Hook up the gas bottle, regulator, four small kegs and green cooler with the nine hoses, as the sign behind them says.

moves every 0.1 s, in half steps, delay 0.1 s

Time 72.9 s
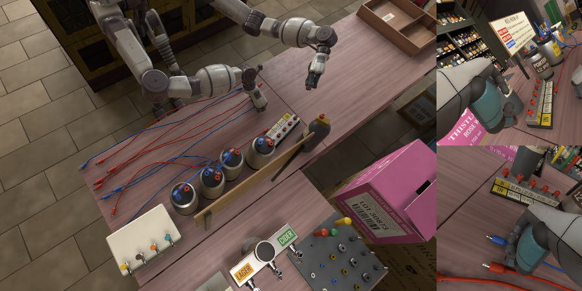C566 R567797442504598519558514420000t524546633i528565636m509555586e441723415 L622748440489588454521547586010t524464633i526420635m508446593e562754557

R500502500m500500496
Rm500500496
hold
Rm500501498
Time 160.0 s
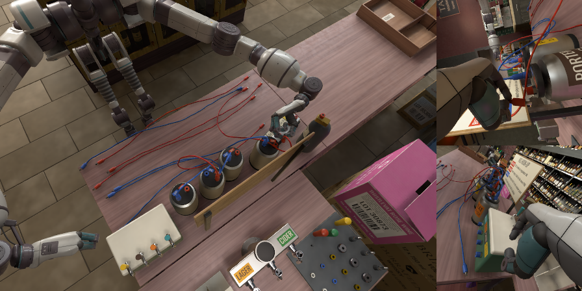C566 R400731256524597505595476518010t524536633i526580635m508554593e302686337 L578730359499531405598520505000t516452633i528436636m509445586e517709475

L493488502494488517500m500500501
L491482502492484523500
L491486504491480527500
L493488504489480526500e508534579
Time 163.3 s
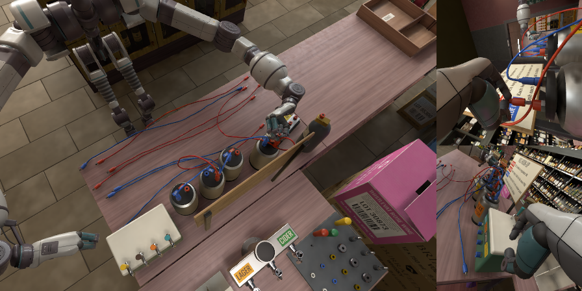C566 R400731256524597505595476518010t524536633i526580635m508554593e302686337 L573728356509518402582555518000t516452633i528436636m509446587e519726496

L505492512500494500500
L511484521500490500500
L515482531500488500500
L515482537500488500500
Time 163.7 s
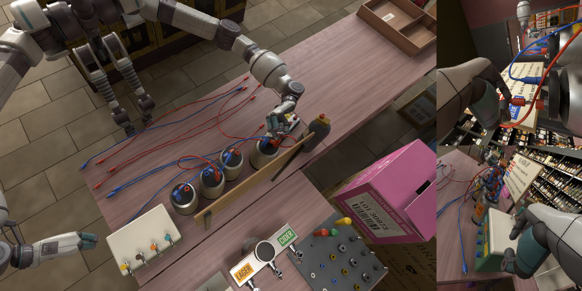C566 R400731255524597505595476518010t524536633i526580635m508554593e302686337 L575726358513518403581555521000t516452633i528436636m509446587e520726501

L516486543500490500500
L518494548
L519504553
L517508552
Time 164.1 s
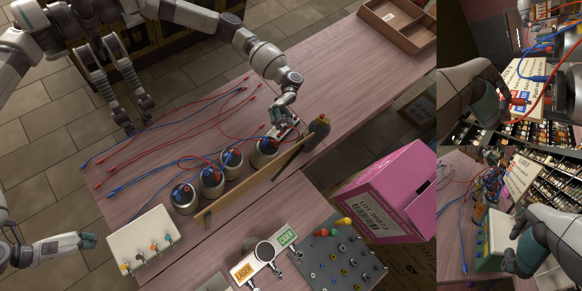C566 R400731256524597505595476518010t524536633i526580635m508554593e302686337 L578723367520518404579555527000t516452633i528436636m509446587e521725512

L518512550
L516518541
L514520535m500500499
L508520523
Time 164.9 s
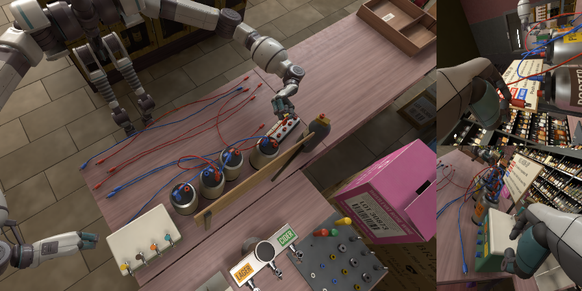C566 R400731256524597505595476518010t524536633i526580635m508554593e302686337 L584729381519518404579555526000t516452633i528436636m509446586e521727521

L502500501
hold
L500500500
hold
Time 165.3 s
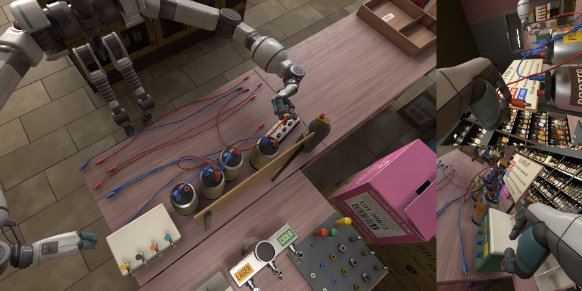C566 R400731256524597505595476518010t524536633i526580635m508554593e302686337 L584729381520518404579555526000t516452633i528436636m509446586e521727521

L501498498
L503496495
L505490487
L510482476500502500500
L515476467
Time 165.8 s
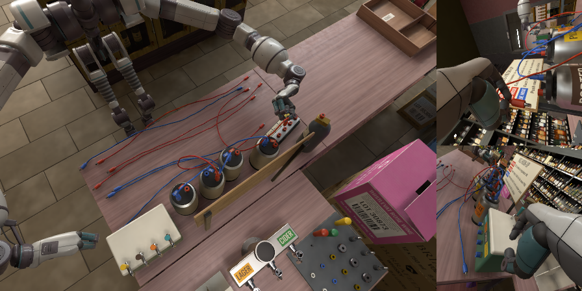C566 R400731256524597505595476518010t524536633i526580635m508554593e302686337 L584728380520518404579555526000t516452633i528436636m509446586e521726519

L519472459500504500500
L515472457502504501500
L507474458502504501500
L494484461502504501500
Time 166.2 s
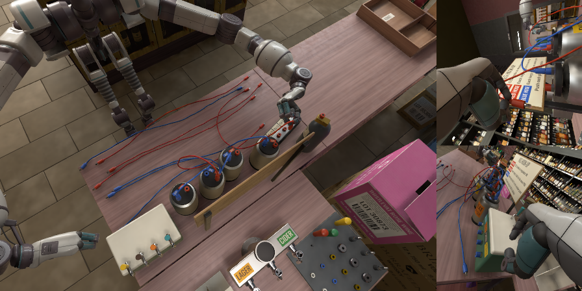C566 R400731256524597505595476518010t524536633i526580635m508554593e302686337 L587722372516518403580555524000t516452633i528436636m509446586e521723506

L480492464502508501500
L470498463502508501500t508494498i501505496m500500499
L466502464503508503500i501506496m500500498
L465506468503510503500t509493498
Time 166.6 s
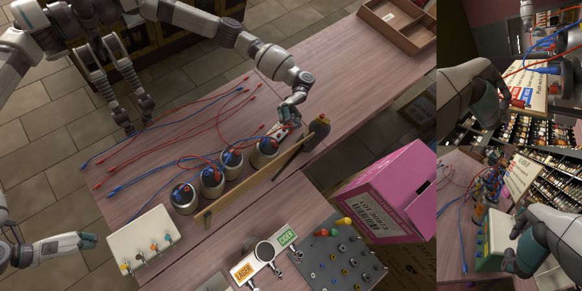C566 R400731256524597505595476518010t524536633i526580635m508554593e302686337 L583720363511520403581555520000t516452633i528436636m509446586e521721496

L469510475502510501500i502507495m500500498
L472516480502508501500t509492497m500499498
L476520488502506501500i502508495m500499498
L479518493t508491496i501509494m500500498
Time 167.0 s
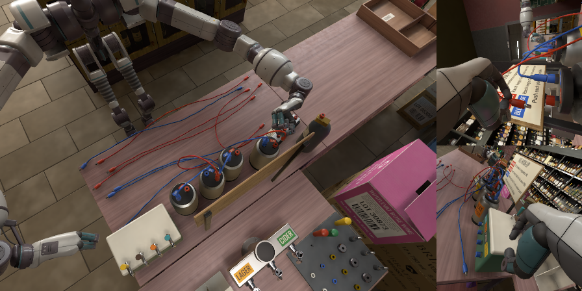C566 R400731256524597505595476518010t524536633i526580635m508554593e302686337 L577722358505521402582555516000t517452633i529436636m509445583e520721492

L485514494500504500500m500500498
L492510498t508490496m500500498
L496506499m500499498
hold
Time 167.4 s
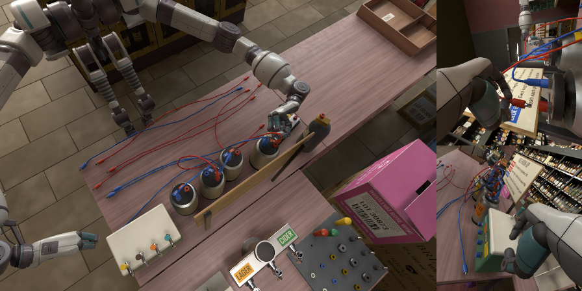C566 R400731256524597505595476518010t524536633i526580635m508554593e302686337 L573726357502522402582555514000t517452633i529436636m509445580e519723492

Lm500500499
Lm500500499
hold
L500504500
L498506499e501496502
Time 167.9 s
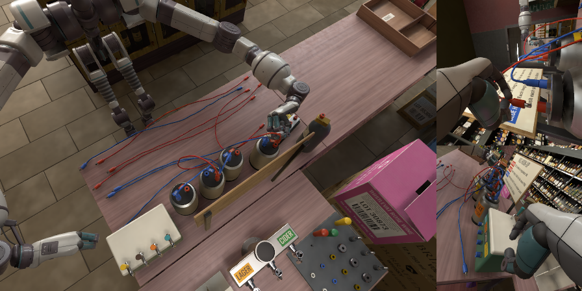C566 R400731256524597505595476518010t524536633i526580635m508554593e302686337 L573726357502522402582555514000t517452633i529436636m509444579e519723492

L498510499
L498510499
L498514499
L500510500
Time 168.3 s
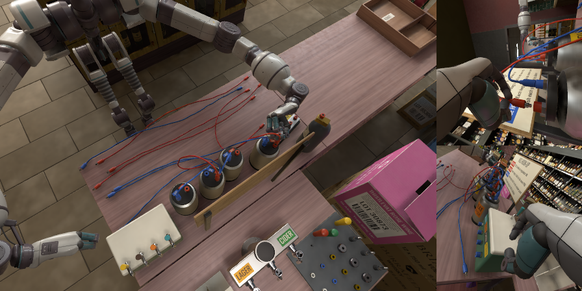C566 R400731256524597505595476518010t524536633i526580635m508554593e302686337 L573728357502522402582555514000t517452633i529436636m509444579e519723492

L500510500
L502510501t508493497i500507495
L502512499t507496499i499504497m500501502
L502512499m500501504
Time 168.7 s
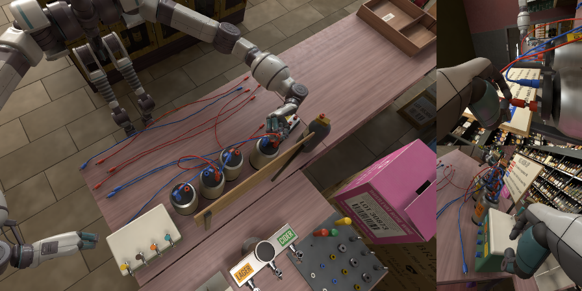C566 R399731256524597505595476518010t524536633i526580635m508554593e302686337 L573730357502522402582555514000t517452633i528436636m509444579e519723491

L502512499m500501506
Li501505497m500501505
Lm500500504
hold
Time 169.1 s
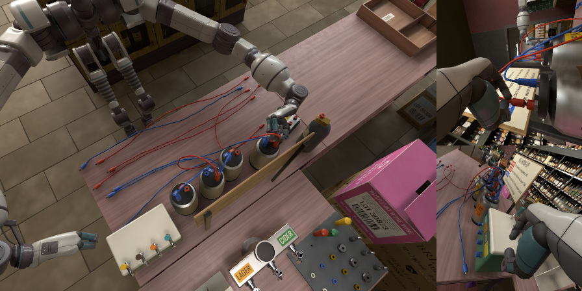C566 R400731256524597505595476518010t524536633i526580635m508554593e302686337 L573731357502522402582555514000t516452633i528435636m509446585e519724491

Lm500500502
L501504498501500498500
L500504500502502492500
L500504500504504486500m500500501
L500504500504504476500
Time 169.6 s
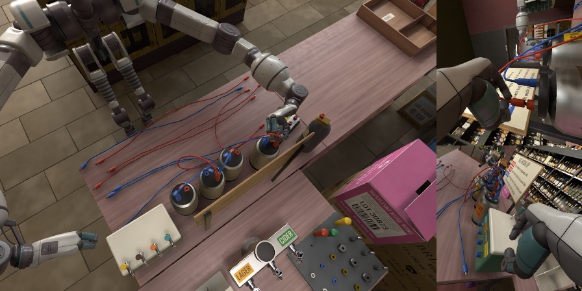C566 R400731256524597505595476518010t524536633i526580635m508554593e302686337 L573731357502522402583553514000t516452633i528435636m509446587e519723490

L499504498506506470500
L500504500506506469500
L500504500506506470500
L500504500506504477500
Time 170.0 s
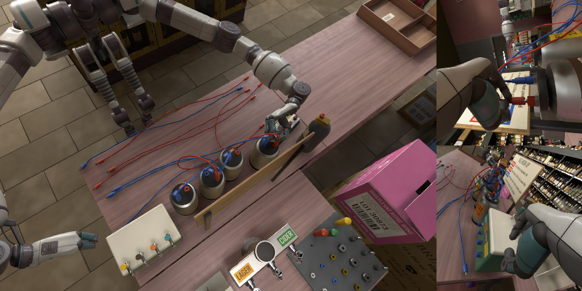C566 R399731256524597505595476518010t524536633i526580635m508554593e302686337 L573731357503525403593534512000t516452633i528435636m509446588e520718489

L501504498504504485500
L502504499502502492500t508495498i501506496
Lt508494498m500500499
L502504501t509494498i502507496
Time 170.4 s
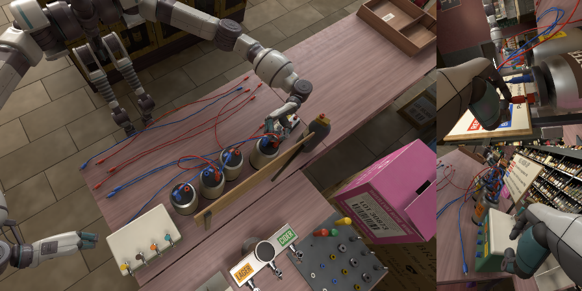C566 R399731256524597505595476518010t524536633i526580635m508554593e302686337 L572731357504526404596524511000t516452632i528435636m509446588e520717489

Lt509493498
Li502508495m500500499
Lt508492497
L504508499i500509494m500500499
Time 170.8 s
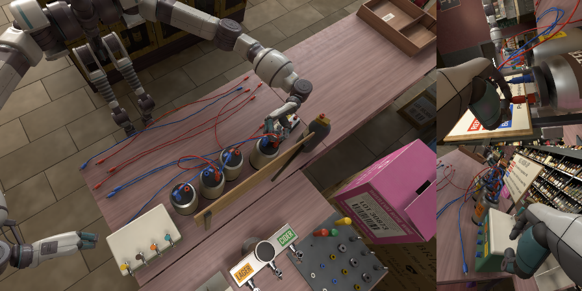C566 R399731256524597505595476518010t524536633i526580635m508554593e302686337 L572731357504526404596524511000t518452633i529435636m509446587e520717489

L504514501t507491496i500510494m500500499
L504520501m500500498
L504528501t508493497i502508495
L502532499t507495498i501506496m499500500
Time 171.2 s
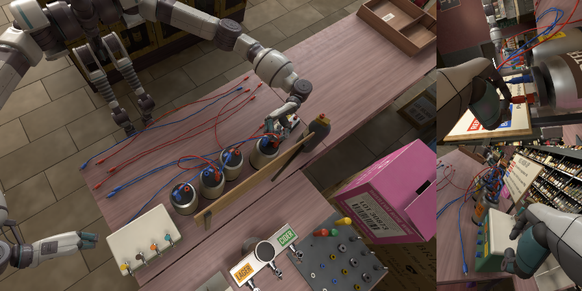C566 R399731256524597505595476518010t524536633i526580635m508554593e302686337 L572732357504526404596524511000t517452633i528435636m509446586e520717489

L503528497m500500502
Lm500500502
L503522497i501506497m500500502
L503514497
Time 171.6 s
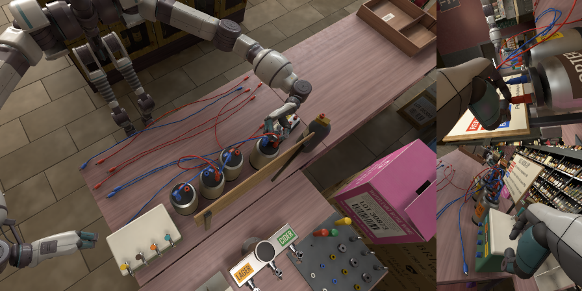C566 R399731256524597504595476518010t524536633i526580635m508554593e302686337 L572733357504525403597524510000t516452633i528434636m509446586e520718488

L503502497t508494498i501507496
L503496497
L501496496t508493497i502508495m500500499
hold
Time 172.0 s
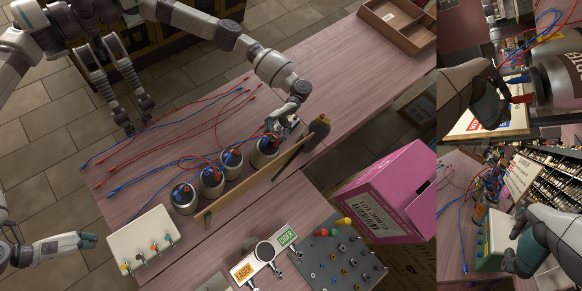C566 R399731256524597505595476518010t524536633i526580635m508554593e302686337 L573732357504527404596524511000t517452633i528435636m509446587e520717489

Lt508495499i501506497
Lt507495498
Li500505497m500500501
L502500501t507500499i500498498m500500503
L501498502t507507500i499489499
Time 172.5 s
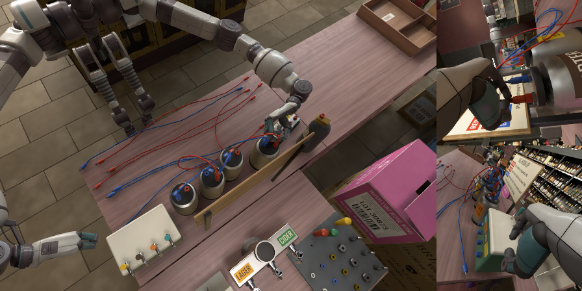C566 R400731256524597505595476518010t524536633i526580635m508554593e302686337 L573732357504526404596524511000t517453633i528435636m509446587e520717489

L500498506t506510501i498486500m500500503
L498498514t504511502i499488501m500500503
L499498527t504509502i499493501
L498486541t501503500i499495501m500500502
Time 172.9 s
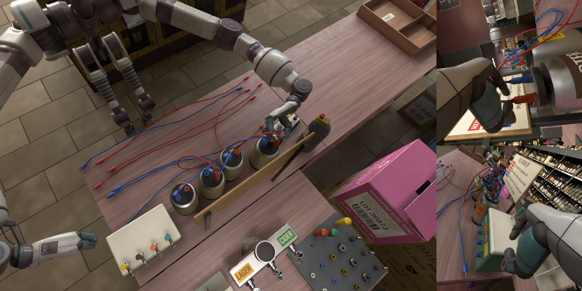C566 R399731255524597505595476518010t524536633i526580635m508554593e302686337 L573731358504526404596524511006t524462634i526423635m509446591e520717491

L497474557t499499499i499498500
L497464567t499498499i500501500
L497460574
L496462571
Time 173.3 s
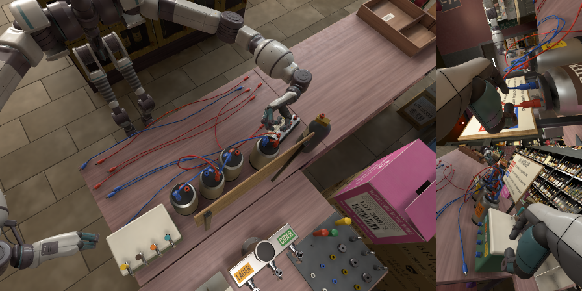C566 R400731256524597505595476518010t524536633i526580635m508554593e302686337 L572726371505526404596524511010t524464633i526419636m509446593e523716509

L497468559
L498478541e503484542
L499490518
L499496504
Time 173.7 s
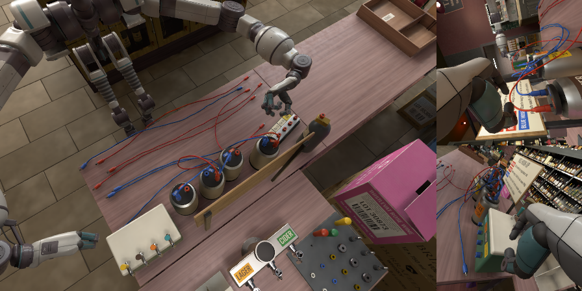C566 R400731256524597505595476518010t524536633i526580635m508554593e302686337 L572720382505526404596524511010t524463633i526420636m509446593e524713520

hold
hold
L490498497501498502500
L475494493503494505500
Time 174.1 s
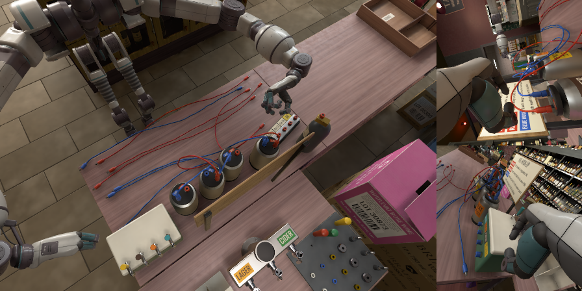C566 R400731255524597505595476518010t524536633i526580635m508554593e302686337 L572719382504526404596524511010t524463633i526420636m509446593e524713519

L452490487506490510500
L430484484507484514500
L409478476510480519500
L397474473511478521500
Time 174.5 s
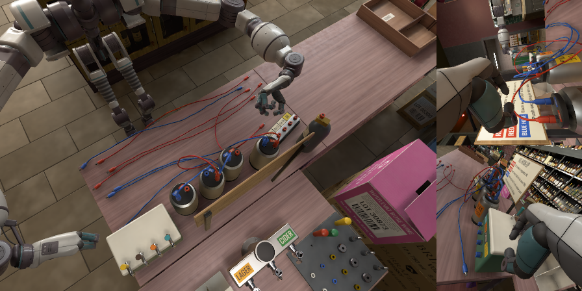C566 R400731256524597505595476518010t524536633i526580635m508554593e302686337 L563718379509531405594530519010t524463633i526420636m509446593e524713527

L390474469510476523500
L388476469510476523500
L390480469510476523500
L395484468509476521500
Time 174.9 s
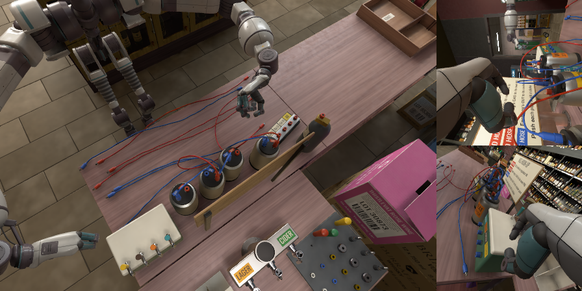C566 R400731256524597505595476518010t524536633i526580635m508554593e302686337 L541713374520541411583542537010t524463633i526420636m509446593e523708538

L415492476508482517500
L439498482505488514500
L456504486503490511500
L458506487504490509500
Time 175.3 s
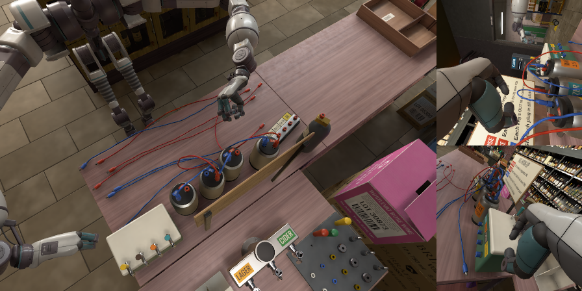C566 R399731256524597505595476518010t524536633i526580635m508554593e302686337 L524712369526549417571549551009t524463633i526420636m509446593e523700539

L456504486504492509500
L458502487504492509500
L460504487504492507500
L464504488504492507500
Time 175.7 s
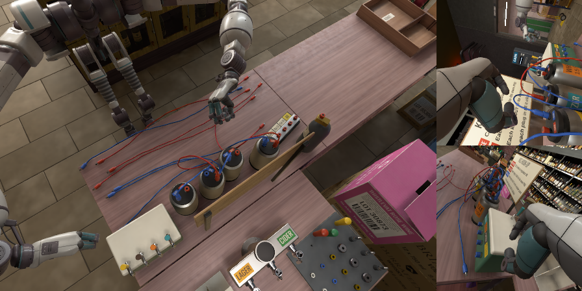C566 R400731256524597505595476518010t524536633i526580635m508554593e302686337 L515713366528553420564552557009t524463633i526420636m509446593e524690537

L465506491504492507500
L468506489504492507500
L466506489504492507500e493436471
L443510481507488512500e489424454
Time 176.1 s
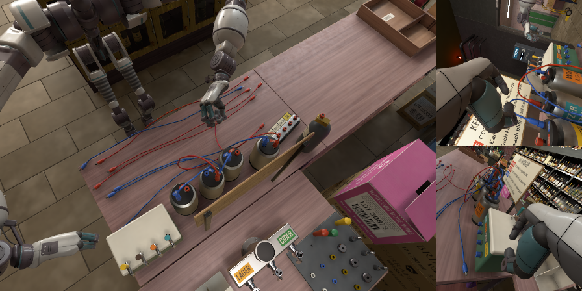C566 R400731256524597505595476518010t524536633i526580635m508554593e302686337 L508714364530557423558553562009t524463633i526420636m509446593e523673533

L414516473510482519500e485412430
L397520467513476522500e484422411
L391518465513474522500e487452406
L391522465513474520500e493486401
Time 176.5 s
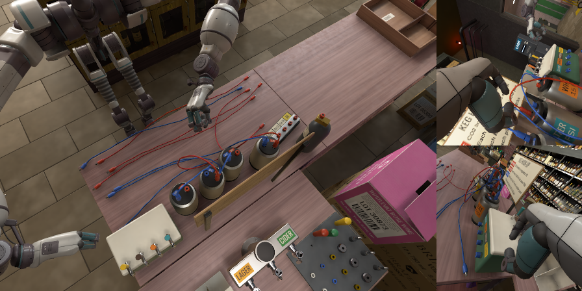C566 R400731256524597505595476518010t524536633i526580635m508554593e302686337 L492717360531565430543556571009t524463633i526420636m509446593e520659520

L393522468513474522500e495508400
L395522468513476522500e487502391
L395520466513476522500e475486382
L392518463511476521500e466478377
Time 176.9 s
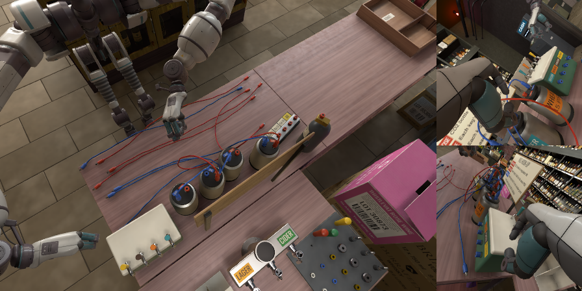C566 R400731256524597505595476518010t524536633i526580635m508554593e302686337 L470723354531576443520553582009t524463633i526420636m509446593e518657499

L391520465510476523500e456482375
L393520466511476521500e449482377
L398518465511474521500e441484377
L397520467511474521500e438496380
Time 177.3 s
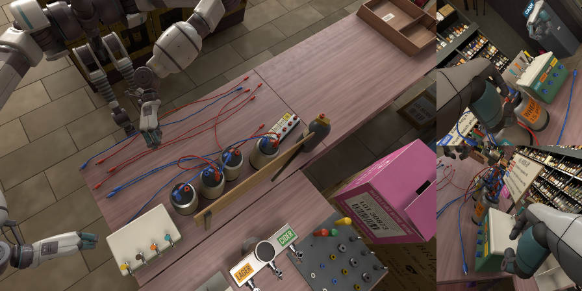C566 R399731255524597505595476518010t524536633i526580635m508554593e302686337 L447727348527585455496547588009t524463633i526420636m509446593e510653473

L395520466511476521500e436502388
L397528467513476522500e431510391
L401532466513476522500e430518397
L403540466511476521500e432530404
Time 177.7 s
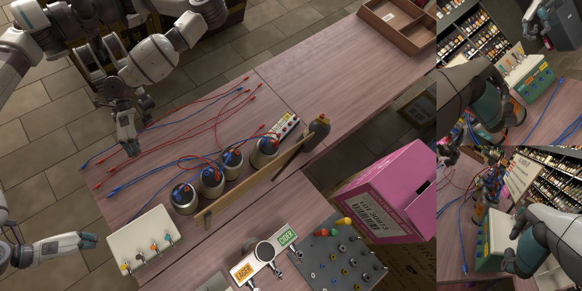C566 R400731256524597505595476518010t524536633i526580635m508554593e302686337 L423733341518593470470535589009t524463633i526420636m509446593e492654444

L407548469510476523500e431538410
L409552470510476523500e431544416
L411552470511476521500e431548422
L411556470511476521500e430558426
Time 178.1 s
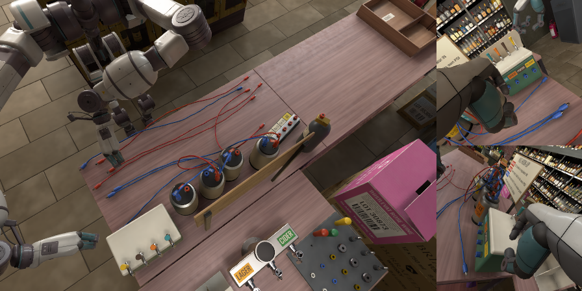C566 R400731256524597505595476518010t524536633i526580635m508554593e302686337 L405742335508597479452523585009t524463633i526420636m509446593e482661430

L411558470511476521500e431562432
Re500502500 L418560472509478521500e439564443
L431566478508480517500e456594455
L450570485505486512500e477624471
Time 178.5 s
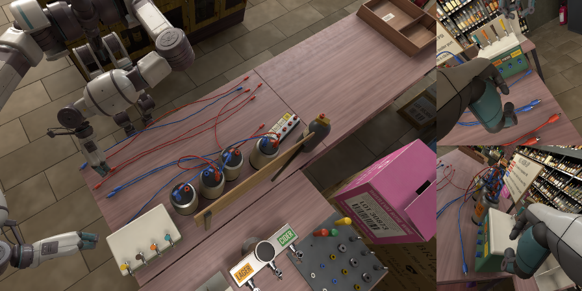C566 R399732256524597505595476518010t524536633i526580635m508554593e302686337 L386755330496599488436507577009t524463633i526420636m509446593e467673416

L469582492504492509500e488644484
L487580495e496636499
L496574499e500624508
L499554502498500499500e499594510
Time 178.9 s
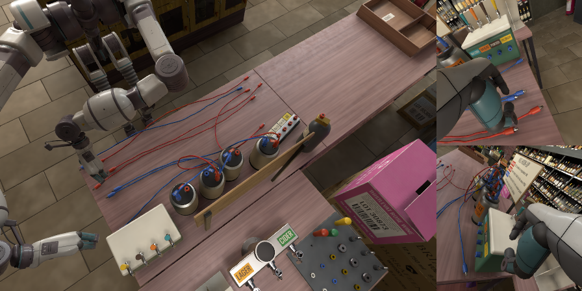C566 R400731256524597505595476518010t524536633i526580635m508554593e302686337 L378770328490599491430499572009t524463633i526420636m509446593e463700412

L499538502e499564510
L500516500
hold
hold
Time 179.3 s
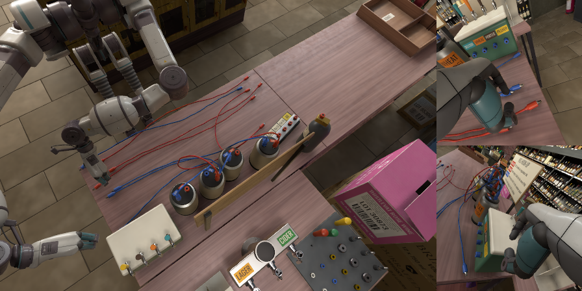C566 R400731256524597504595476518010t524536633i526580635m508554593e302686337 L378778328490599490430500572009t524463633i526420636m509446593e463715414

hold
L499508498e498516501
L497516497500498500500e493534504
L492530498e488556507
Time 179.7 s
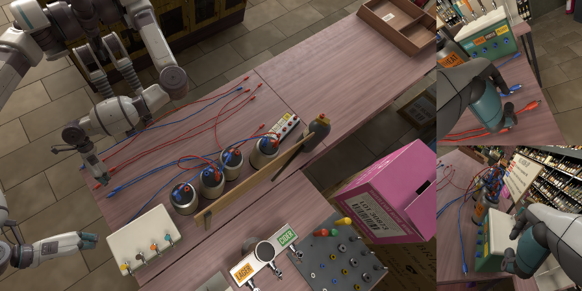C566 R400731256524597505595476518010t524536633i526580635m508554593e302686337 L378779328490599490430500572009t524463633i526420636m509446593e463716414

L489540495500498500500e480568507
L487552495500496500500e475574508
L487552495e476556506
L488548497e482534504
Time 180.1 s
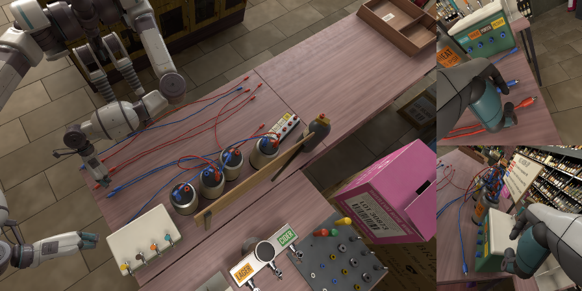C566 R400731256524597505595476518010t524536633i526580635m508554593e302687337 L376788327490599491429499570009t524463633i526420636m509446593e458731416

L494540498
L498530499e492524506
L500522500e494530509
L500516500e493532511
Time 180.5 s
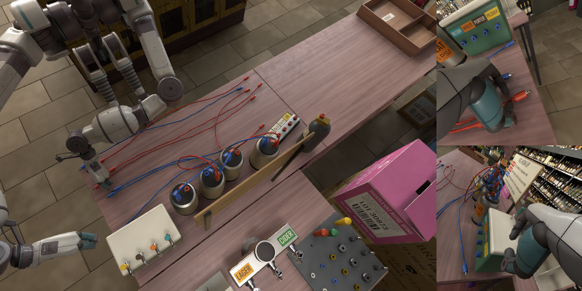C566 R400731256524597505595476518010t524536633i526580635m508554593e302686337 L374796326490599490429500570009t524463633i526420636m509446593e456736417

L502510501e496528509
L500504500e497516505
hold
hold
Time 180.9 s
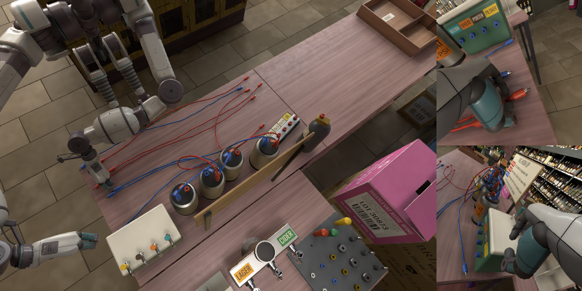C566 R400731256524597505595476518010t524536633i526580635m508554593e302686337 L374797326490599490429500570009t524463633i526420635m509446593e455740418

hold
Li500502500
Lt500497500i501505500
hold
Lt500497500i501505500
Lt500497500i500505500
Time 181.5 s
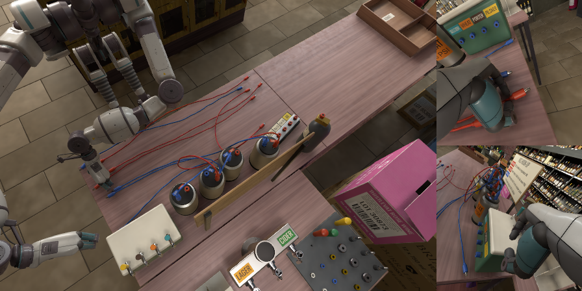C566 R400731256524597505595476518010t524536633i526580635m508554593e302687337 L374797326490599490429500570005t524461633i527424635m509446593e455740418

Li500505500
Lt500497500i500505500
Lt500497500i501505500
Lt500496500i501505500
